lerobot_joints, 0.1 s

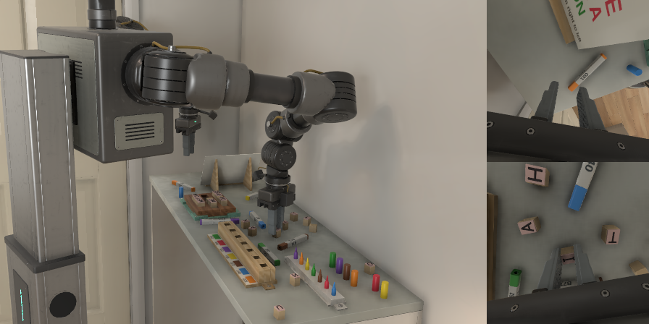R joints 84 22 -116 104 -64 -12 -111, 457 -171 23, 0 0 -100, 98 20 0, 19. L joints 103 43 -125 99 -63 5 -92, 520 361 121, 0 0 -100, -83 -56 0, 29. Torso joints 827. Base. Camera -524 -1244 597, 60 75 -26, 78 -62 3
{"right_j1.pos": 84.4, "right_j2.pos": 22.2, "right_j3.pos": -115.9, "right_j4.pos": 104.2, "right_j5.pos": -63.9, "right_j6.pos": -11.7, "right_j7.pos": -111.2, "right_grip.pos": 17, "left_j1.pos": 102.7, "left_j2.pos": 43.0, "left_j3.pos": -124.9, "left_j4.pos": 99.0, "left_j5.pos": -62.9, "left_j6.pos": 5.0, "left_j7.pos": -91.7, "left_grip.pos": 26, "t1.pos": 826.8, "forward.pos": 0.0, "left.pos": 0.0, "turn_left.pos": 0.0}

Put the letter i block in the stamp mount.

{"right_j1.pos": 85.0, "right_j2.pos": 22.4, "right_j3.pos": -115.6, "right_j4.pos": 105.1, "right_j5.pos": -64.4, "right_j6.pos": -11.4, "right_j7.pos": -110.5, "right_grip.pos": 7, "left_j1.pos": 102.7, "left_j2.pos": 43.0, "left_j3.pos": -124.9, "left_j4.pos": 99.0, "left_j5.pos": -62.9, "left_j6.pos": 5.0, "left_j7.pos": -91.7, "left_grip.pos": 26, "t1.pos": 826.8, "forward.pos": 0.1, "left.pos": 0.0, "turn_left.pos": 0.0}
